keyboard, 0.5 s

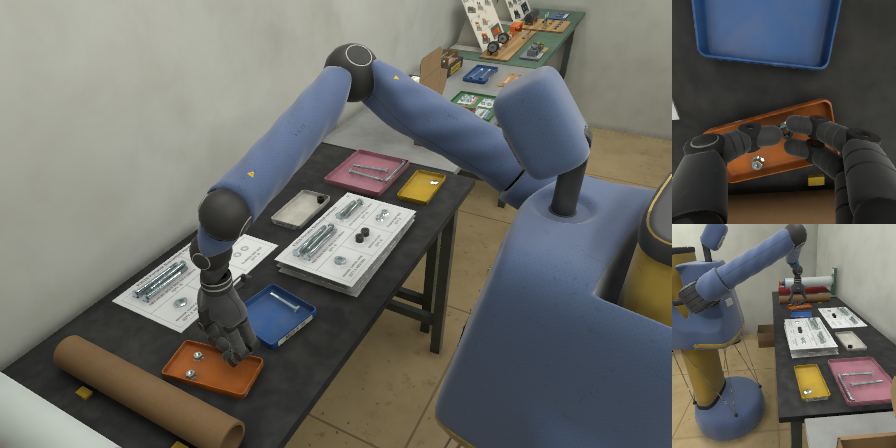R -242 846 801, 0 100 0, 79 0 -62, 2, tips 0 -14 158, 15 11 160, -15 11 160. Base. Camera 881, -1 55 83, 100 2 0

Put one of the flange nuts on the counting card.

> a12 r17 w103 x2 index 0 -1 -1 middle 0 -1 -1
